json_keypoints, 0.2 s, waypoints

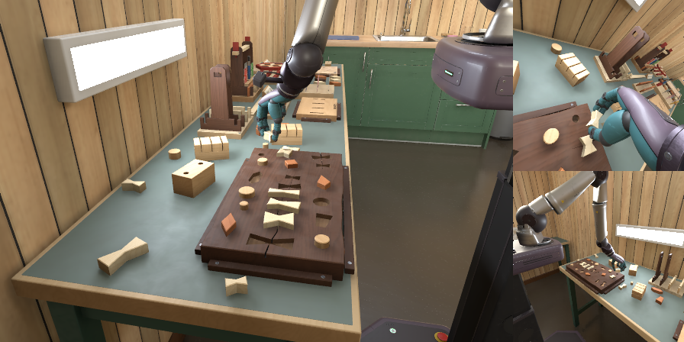R 499 -156 93, 0 0 -100, 67 -75 1, 30, tips 15 24 124, 24 69 125, 7 69 125, -10 43 56, -22 42 51. Base. Camera 354 763 429, 18 -88 -43, -98 -19 -1
{"arm": {"points": [498.2, -155.4, 213.3, 482.0, -137.1, 93.1, 515.3, -174.6, 93.4], "thumb": [15.1, 24.1, 124.4], "index": [23.6, 69.3, 125.3], "middle": [6.6, 69.3, 125.4], "ring": [-9.8, 43.1, 55.9], "little": [-21.9, 41.7, 50.8]}, "base": [0.0, 0.0, 0.000]}

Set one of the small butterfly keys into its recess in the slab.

{"arm": {"points": [467.6, -142.7, 216.7, 453.4, -131.8, 96.7, 481.7, -152.6, 96.6], "thumb": [16.0, 31.7, 123.2], "index": [23.6, 66.3, 125.3], "middle": [6.6, 66.5, 124.4], "ring": [-9.8, 43.1, 56.9], "little": [-21.4, 41.5, 51.4]}, "base": [0.0, 0.1, 0.000]}
